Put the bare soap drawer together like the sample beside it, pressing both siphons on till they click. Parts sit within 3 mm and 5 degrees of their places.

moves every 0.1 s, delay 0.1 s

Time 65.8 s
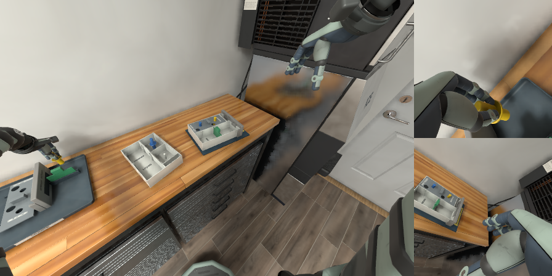C544 R556532336500600500484500599081t513490603i518589604m503590605r489590602e543506256 L339612343499600500562501422007t513472604i518453605m502451605r489458603e399545269 E492543

L539476504499504500500
L548487504500505500500
L553494505500505500500
L554497505500505500500
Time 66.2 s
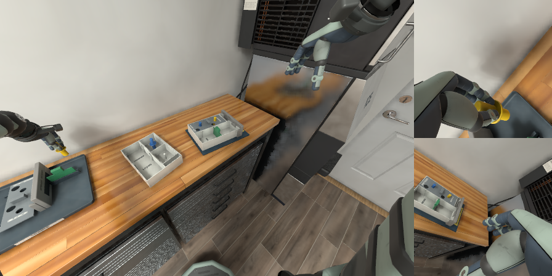C544 R556532336500600500484500599081t513490603i518589604m503590605r489590602e542506257 L354601345499600500558500419007t513472604i518453605m502451605r489458603e407533266 E492543

L555499505500505500500
L554499505500505500500e518487499
L554499505500506500500e518489500
L554498505500506499500
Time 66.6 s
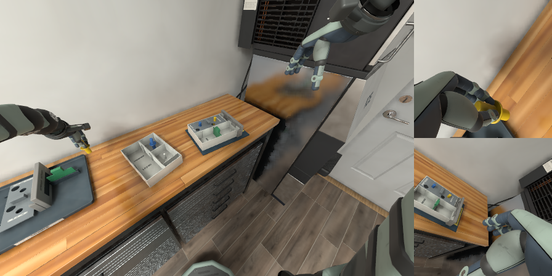C544 R556532336500600500484500599081t513490603i518589604m503590605r489590602e542506256 L381601348499600500551500414007t513472604i518453605m502451605r489458603e418523265 E492543

L554499505500505499500
L553498505500505500500
L553499505500505500500
L553499505500505500500
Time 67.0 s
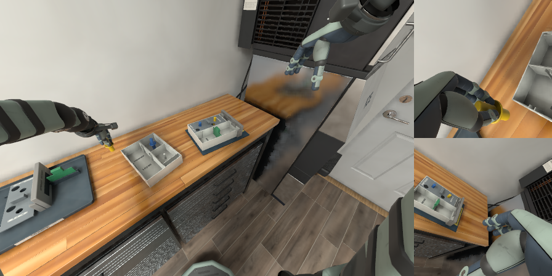C544 R556532336500600500484500599081t513490603i518589604m503590605r489590602e542506257 L402601351500600500545500411007t513472604i518453605m502451605r489458602e425520265 E492543

L553499505500505500500t500486495
L553499505500505500500
L553499505500506500500
L553501505500506499500
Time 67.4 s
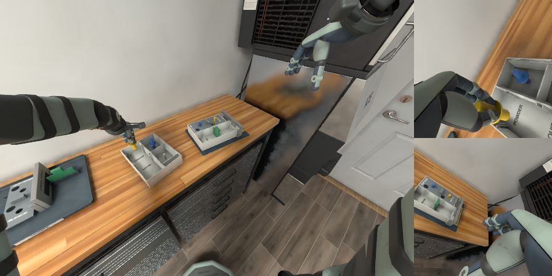C544 R556532336500600500484500599081t513490603i518589604m503590605r489590602e542506256 L425601354499600500538500407007t513472604i518454605m502451605r489458602e437518267 E492543

L548506504500505499500
L538512503500504500500
L526517502m501507497
L514520501501501500500
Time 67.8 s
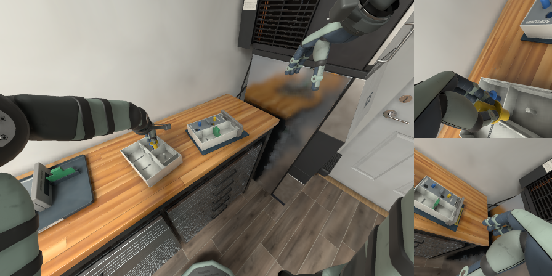C544 R556532336500600500484500599081t513490603i518589604m503590605r489590602e542506257 L447605356499600499530499405007t512472604i518454605m502451605r489458602e447521272 E492543

L505517500
hold
L499501498
hold
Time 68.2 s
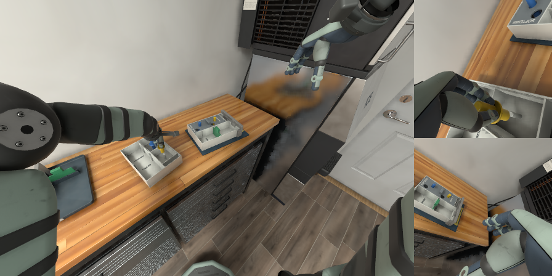C544 R556532336500600499484500599081t513490603i518589604m503590605r489590602e542506256 L450611357499600500529500404007t512472604i518454605m503451605r489458602e449523274 E492543

hold
hold
hold
L498500499
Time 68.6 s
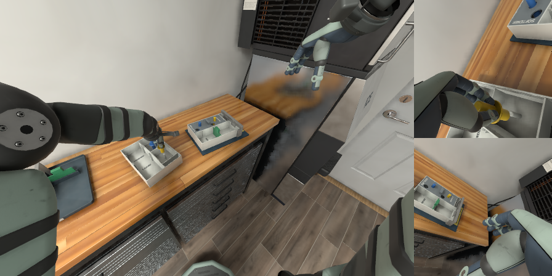C544 R556532336500600500484500599081t513490603i518589604m503590605r489590602e542506256 L450611357499600500529500404007t512472604i518454605m503451605r489458602e448523274 E492543

hold
hold
hold
L499500499
L500503499501500500500
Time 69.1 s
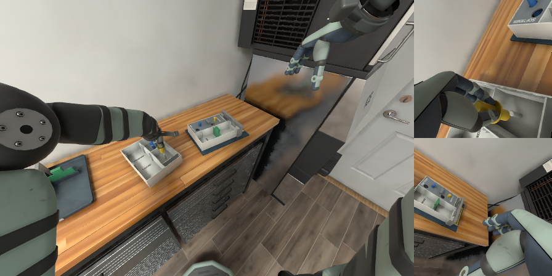C544 R556532336500600500484500599081t513490603i518589604m503590605r489590602e542506256 L449611357499600500529500404007t512472604i518454605m503451605r489458602e448523274 E492543

L500505500
L501505500502500501500
L500504500
L501504499502500501500t502487496
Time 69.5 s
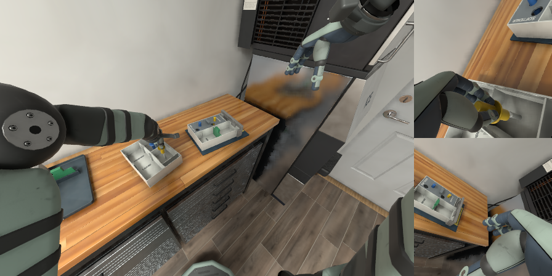C544 R556532336500600500484500599081t513490603i518589604m503590605r489590602e542506256 L450613357499600502529503404007t512472604i518454605m503451605r489458602e449523275 E492543

L500505499
L500505499501500500500
L500505499
L500505499
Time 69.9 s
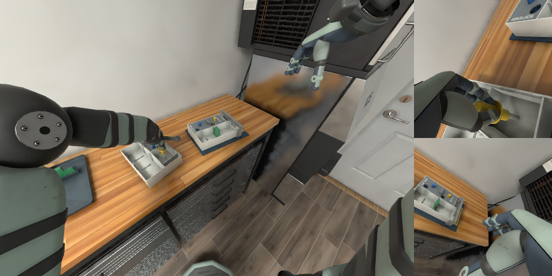C544 R556532336500600500484500599081t513490603i518589604m503590605r489590602e542506256 L450616358498600504529504405007t513472604i518454605m503451605r489458602e449525276 E492543

L499505499
L499504499
L500504499
L500505499
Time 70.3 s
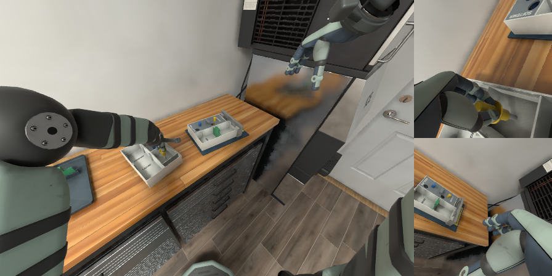C544 R556532336500600500484500599081t513490603i518589604m503590605r489590602e542506256 L450618358498600504530504405007t513472604i518454605m503451605r489458602e449526277 E492543

L500505498
L499505499
L499505499
L500505498
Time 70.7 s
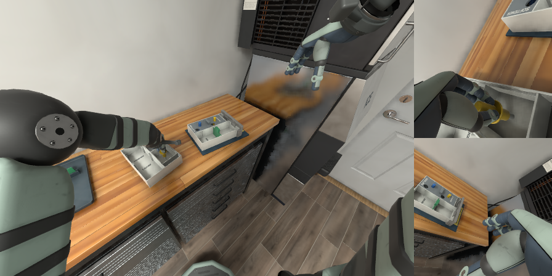C544 R556532336500600500484500599081t513490603i518589604m503590605r489590602e542506256 L450621358498600504530504405007t513472604i518454605m503451605r489458602e449527278 E492543

L500505498
L500505499
L500505499
L499504499
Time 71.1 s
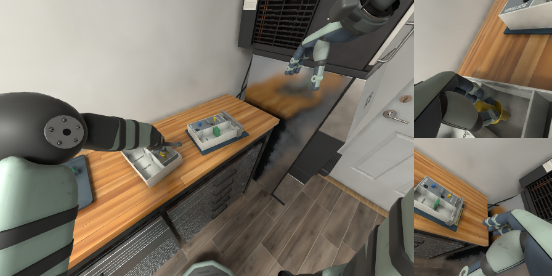C544 R556532336500600500484500599081t513490603i518589604m503590605r489590602e542506256 L450623358498600504529504405007t513472604i518454605m503451605r489458602e449529280 E492543

L499504498
L500505498
L500508498
L499510498
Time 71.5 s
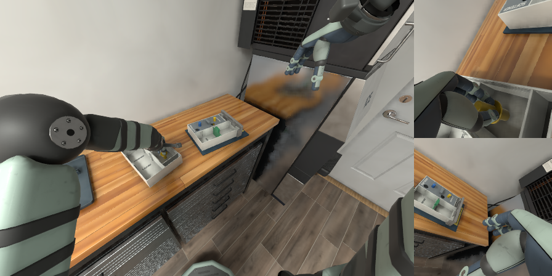C544 R556532336500600500484500599081t513490603i518589604m503590605r489590602e542506257 L450624358498600505530505405007t513472604i518454605m503451605r489458602e449529281 E492543

L499512498
L499514499
L499516498t501486495i499508497m501505498
L499518498
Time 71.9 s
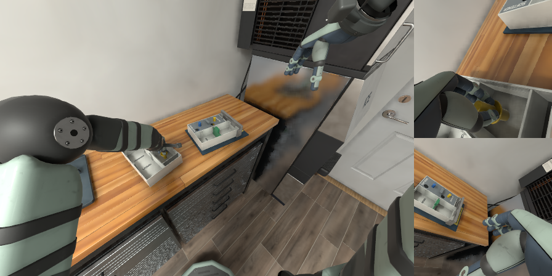C544 R556532337500600500484500599081t513490603i518589604m503590605r489590602e541507259 L449625360498600505530506405007t513472604i518454605m503451605r489458602e449530283 E492543

L499501502500500500500
hold
hold
L499501498
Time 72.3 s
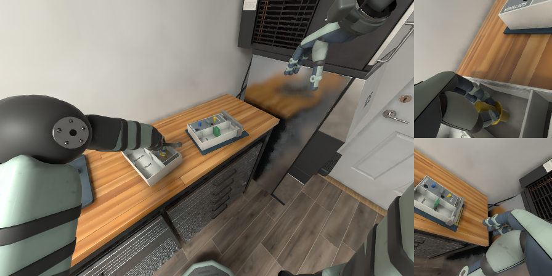C544 R556532337500600499484501599081t513490603i518589604m503590605r489590602e542506257 L450624359499600505530505405007t513473604i518455605m503452605r489458602e449530281 E492543

hold
hold
L499498497
L499495496
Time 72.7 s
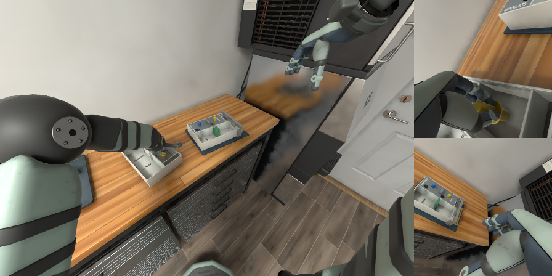C544 R556532336500600500484500599081t513490603i518589604m503590605r489590602e542506257 L450624359498600505530506405007t513473604i518454605m503452605r489458602e449530281 E492543

L499495497
hold
hold
L500497498
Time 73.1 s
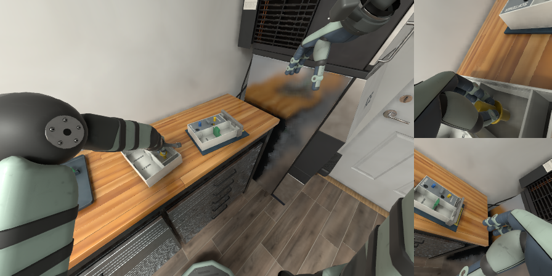C544 R556532336500600500484500599081t513490603i518589604m503590605r489590602e542506256 L450623358498600505530505405007t513472604i518454605m503451605r489458602e449528279 E492543

hold
Lt500489497i499506497m500504498
Lt500496499i500502499m500501499
Lt500501500i500499500m500499500
Lr500499500
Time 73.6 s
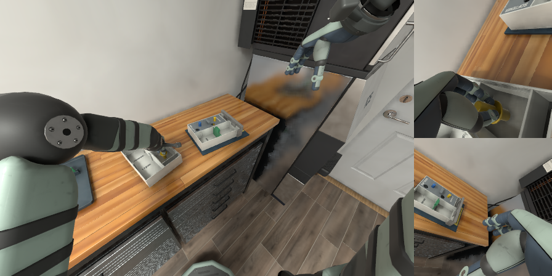C544 R556532336500600500484500599081t513490603i518589604m503590605r489590602e542506256 L450623358498600505530505405008t513473604i518453605m503451605r489458602e449528279 E492543

Lt500501500m500499500r500498500
Lt500501500i500499500
Lt500503500i500497500m500497500r500496500
Lt500506500i500491500m500494500r500492500
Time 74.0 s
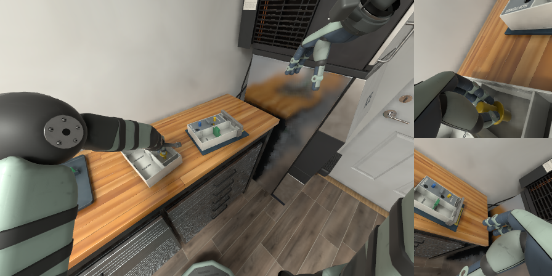C544 R556532336500600500484500599081t513490603i518589604m503590605r489590602e542506256 L450623358498600505530506405012t513474604i518452606m503449606r489457602e449528279 E492543

Lt500507500i500489500m500492500r500487500
Lt500505500r500490499
Lt500502500i499496500r500490500
hold
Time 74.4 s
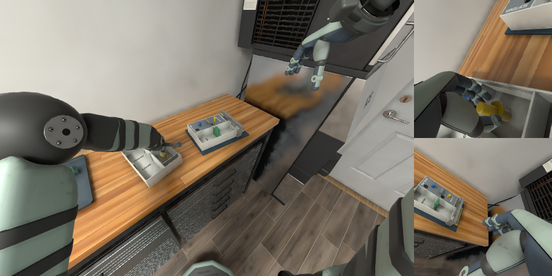C544 R556532336500600500484500599081t513490603i518589604m503590605r489590602e542506256 L450623358498600505530506405027t513481604i518442606m503442606r489446602e449528279 E492543

L500497498
L500485499r500499500
L498472498
L488465495500499500500
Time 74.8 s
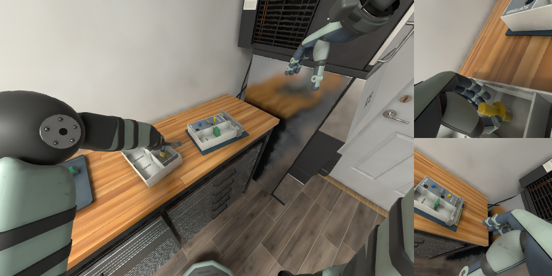C544 R556532336500600499484500599081t513490603i518589604m503590605r489590602e542506256 L450620358498600505530506405028t513481604i517441606m503440606r489440602e449527278 E492543

L476464492499498500500t500501500i500499500m501499500r500499500
L463475488499496499500i500498500r500498500
L454489486499495499500
L450498485499495500500
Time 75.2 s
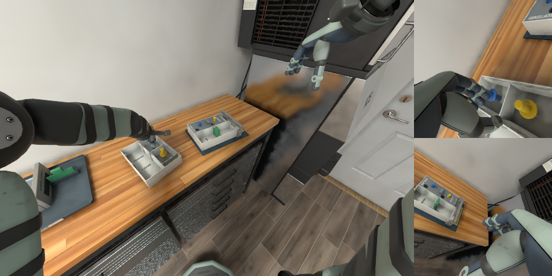C544 R556532336500600500484500599081t513490603i518589604m503590605r489590602e541506257 L440607355498600505533505406029t513482604i517440606m503440606r489439602e443520270 E492543

L449500485499495500500
L449500485499495500500
L450499485500494500500
L451499485500494500500
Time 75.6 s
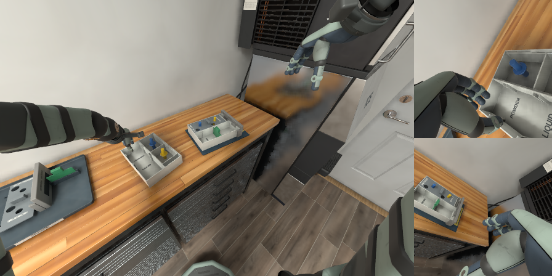C544 R556532336500600499484500599081t513490603i518589604m503590605r489590602e542506256 L415606348498600503541503409030t513482604i517439606m504439606r489438602e430518264 E492543

L451499485499495499500
L450500485499495499500
L450500485499495500500
L451500485500495500500
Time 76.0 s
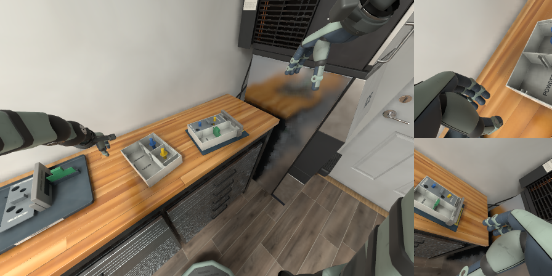C544 R556532336500600500484500599081t513490603i518589604m503590605r489590602e542506257 L392606342499600502549502413030t513482604i517439606m504439606r489438602e419520260 E492543

L451500485500494500500
L451499485499494500500
L451499485499495500500
L451500485499495500500
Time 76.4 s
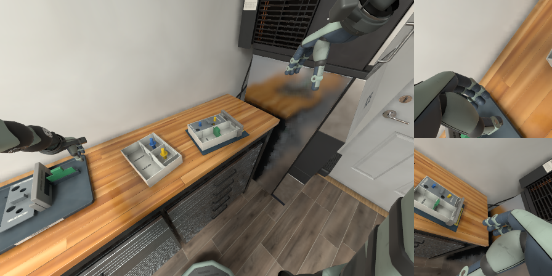C544 R556532336500600500484500599081t513490603i518589604m503590605r489590602e542506257 L373606336500600501555501416030t513482604i517439606m504439606r489438602e412522258 E492543

L451501485500495500500
L456504487500495500500
L463508488500495500500
L476513492500497500500
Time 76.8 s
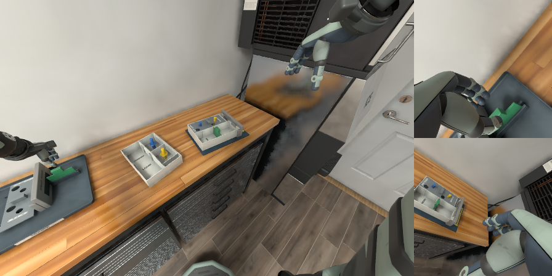C544 R556532336500600500484500599081t513490603i518589604m503590605r489590602e542506257 L350608329500600500562500421030t513482604i517439606m504439606r489438602e402530256 E492543

L488516495
L496510498
hold
hold
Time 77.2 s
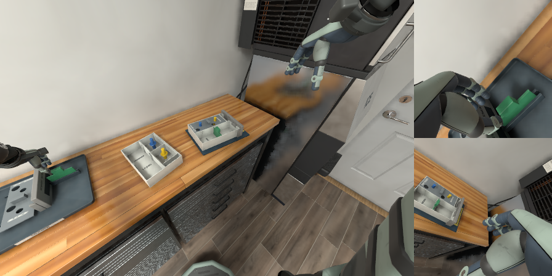C544 R556532336500600500484500599081t513490603i518589604m503590605r489590602e543506257 L344613328500600500563500422030t513482604i517439606m504439606r489438602e399533257 E492543

hold
hold
hold
L502499499
L503499499
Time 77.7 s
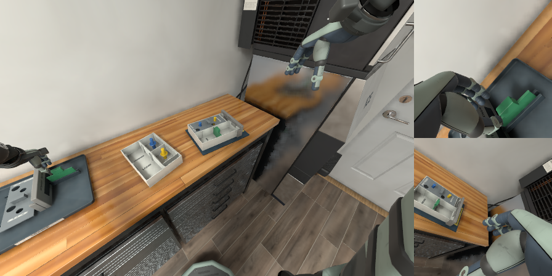C544 R556532336500600500484500599081t513490603i518589604m503590605r489590602e542506257 L344613328500600500563500422030t513482604i517439606m504439606r489438602e399533257 E492543

hold
hold
hold
L505505501t500499500i500502500m500501500r500502500
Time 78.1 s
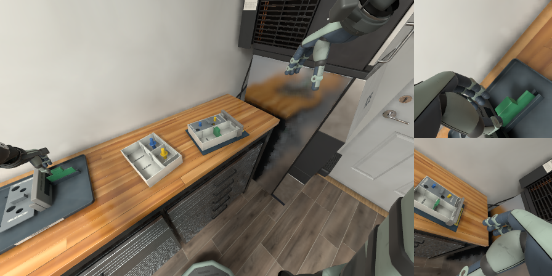C544 R556532336500600500484500599081t513490603i518589604m503590605r489590602e542506257 L344613328500600500563500422030t513482604i517439606m504439606r489438602e399533257 E492543

L507511504500501500500
L506513503
L504512501
L503510500
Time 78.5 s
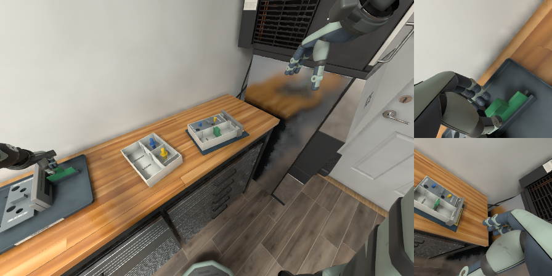C544 R556532336500600500484500599081t513490603i518589604m503590605r489590602e542506257 L346618329500600500562500422028t513481604i517440606m504440606r489440602e399535259 E492543

L501508499
L501504498
hold
hold
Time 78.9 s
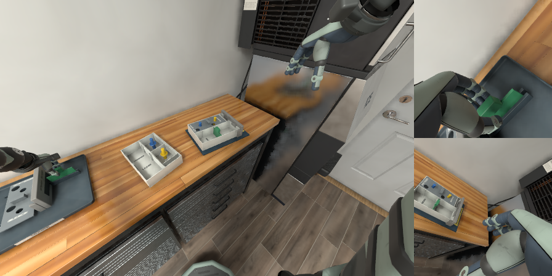C544 R556532336500600500484500599081t513490603i518589604m503590605r489590602e542506257 L346621329500600500562500422028t513481604i517441606m504440606r489440602e398537260 E492543

Lt500499500i500503500m500503500r500502500
Lt500496500i500506500m500506500r500505500
Li500506500r500505500
Lt499496500i500506500m500506500r500505500
Lt499496500i500506500m500506500r500505500
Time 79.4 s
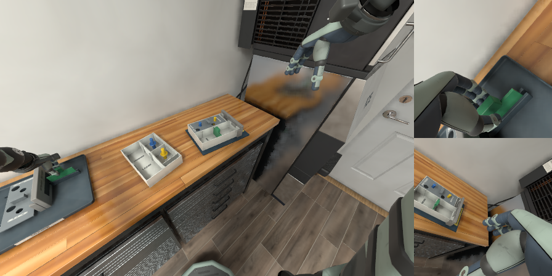C544 R556532336500600500484500599081t513490603i518589604m503590605r489590602e542506257 L346621329500600500562500422020t513478604i517446606m504446606r489445602e398537260 E492543

Lt500496500i500506499m500506499r500505500
Lt500496500i500506499m500506499r500505500
Lt500501500i500505500m500506500r500505500
Lt501492498i500504499m500502499r500507500
